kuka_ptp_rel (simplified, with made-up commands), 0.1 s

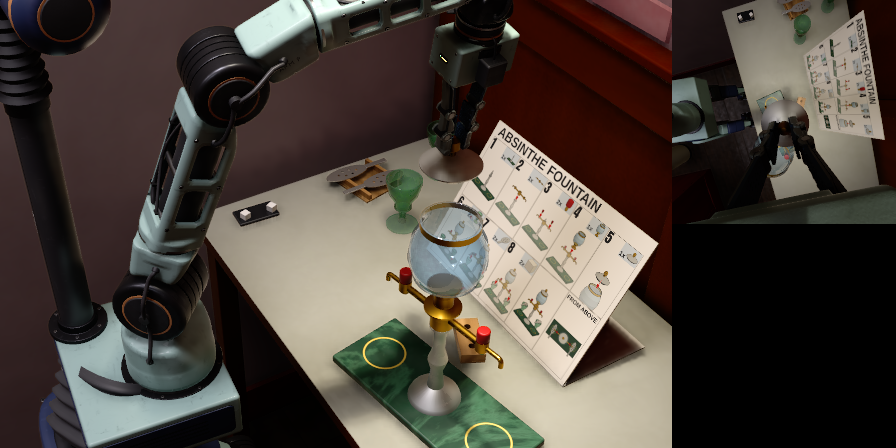R joints 38 13 36 70 1 101 -98, 464 -31 453, -1 16 -99, 99 11 0, 20. Torso joints 281. Base. Camera -152 -1002 1222, 32 71 -63, 91 -41 0

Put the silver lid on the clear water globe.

PTP_REL {A1 2.33, A2 -0.81, A3 -1.29, A4 0.60, A5 0.74, A6 0.50, A7 -2.07}
GRIP(1.2)
